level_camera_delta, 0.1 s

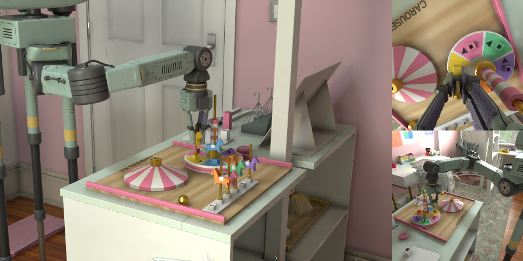R 7 497 1613, 1 100 1, 87 -1 49, 13. Base. Camera 1364, 0 28 96, 100 -1 0

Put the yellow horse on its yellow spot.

R500501500500501500487 B500500500
